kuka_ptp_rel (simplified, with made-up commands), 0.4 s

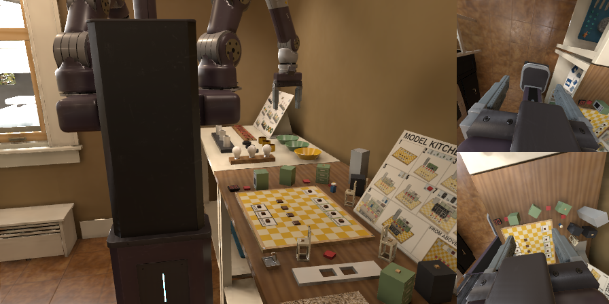R joints 53 20 24 106 0 31 -53, 276 -472 313, 0 0 -100, 0 -100 0, 76. L joints -13 34 23 94 0 29 13, 452 99 256, 0 0 -100, 0 -100 0, 94. Torso joints 909. Base. Camera -904 -56 493, 95 -15 -28, -16 -99 -2

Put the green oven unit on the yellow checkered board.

R: PTP_REL {A1 -1.54, A2 3.42, A3 6.17, A4 2.44, A5 -0.09, A6 -11.93, A7 1.91}
R: GRIP(64.0)
SET_base({forward 0.0, left 0.1, turn_left -0.05})
